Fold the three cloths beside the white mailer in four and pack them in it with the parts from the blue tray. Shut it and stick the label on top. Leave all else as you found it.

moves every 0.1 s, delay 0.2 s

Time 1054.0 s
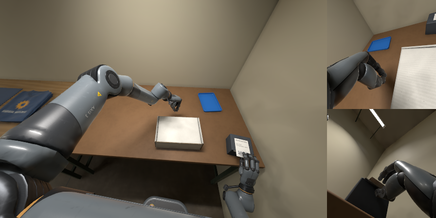C549 R611667310525504597501400504023t517527623i525567624m506567624r486566621e567623221 L521652386508599488422499438000t514462622i524453624m506456569r487459562e453552322 E509549

Rt500504500i500496500m500496500r500495500
Rt500504500i500496500m500496500r500495500
Rt500504500i500496500m500496500r500495500
Rt500504500i500496500m500496500r500495500
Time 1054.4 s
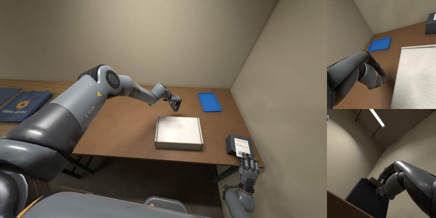C549 R611667310525504597501400504012t517533623i525562624m506562624r486560621e567623221 L521652386508599488422499438000t514462622i524453624m506456569r487459562e453552322 E509549

Rt500504500i500496500m500495500r500495500
Rt500504500i500495500m500495500r500495500
Rt500504500i500495500m500495500
Rt500504500i500495500m500495500r500500499
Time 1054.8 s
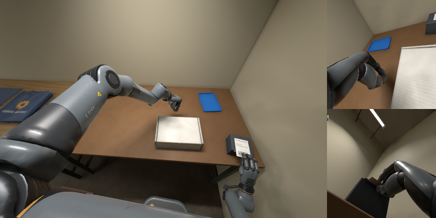C549 R611667310525504597501400504002t517537624i524557625m506556624r487555622e567623221 L521652386508599488422499438000t514462622i524453624m506456569r487459562e453552322 E509549

Rt500501500i500499500m500500499r500498499
Rt500504498i500498499m500499499
Rt501508497i500496498r500498499
Rm500498499
Rt501508497i500495498m500497499
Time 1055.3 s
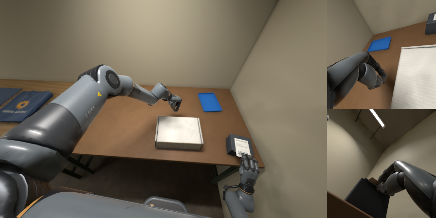C549 R611667310525504597501400504000t517540623i524554625m506555625r487554621e567623221 L521652386508599488422499438000t514462622i524453624m506456569r487459562e453552322 E509549

hold
hold
hold
Rt501507498
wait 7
Rt501510496i499494497m500496498 Li500498500
R500499499t502513495i499492497r500498499 Li500498500
R500498499499500500500
R500497498
R500497498499500501500m500496498r500498499
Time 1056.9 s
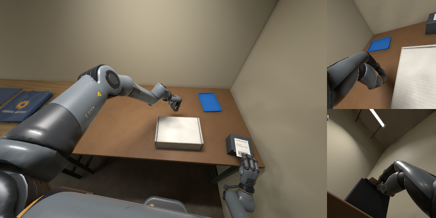C549 R611667310525504597501400504000t517541623i524553624m506554624r487554621e567623220 L521652386508599488422499438000t514462622i524453624m506456569r487459562e453552322 E509549

R500497497
R499497497499500500500
R499498497
R500497497499500500500
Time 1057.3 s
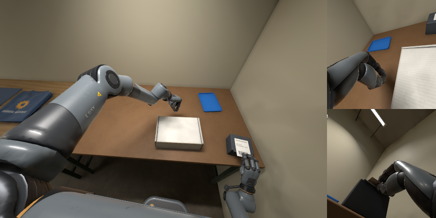C549 R610666310525506597502400506000t517541623i524553624m506554624r487553620e566622217 L521652386508599488422499438000t514462622i524453624m506456569r487459562e453552321 E509549

R500496498
R500497499499500501500e503498492
R500498499e505497492
R500497499499500500500e504498493
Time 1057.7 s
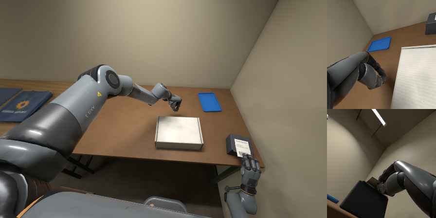C549 R610665309525508597502400508000t517541623i524553624m506554624r487552620e566622214 L521652386508599488422499438000t514462622i524453624m506456569r487459562e453552322 E509549

R500497499
R499497498499500500500
R499497497499500500500
hold
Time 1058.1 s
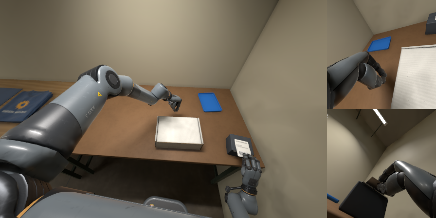C549 R610664309525509596502400509000t517541623i524553624m506554624r487552620e567621211 L521652386508599488422499438000t514462622i524453624m506456569r487459562e453553322 E509549

hold
hold
R500493499499500500500
R499485498
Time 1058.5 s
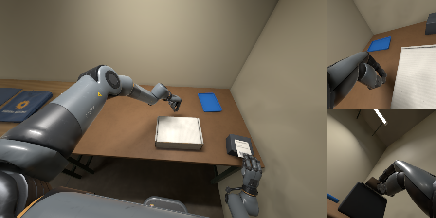C549 R610663308525510596502400509000t517541623i524553624m506554624r487552620e567621210 L521652386508599488422499438000t514462622i524453624m506456569r487459562e453553322 E509549

R498478497499500501500e499493476
R496475497498499501500e502490473
R493476498e500490476
R490479500499498500500e496492482
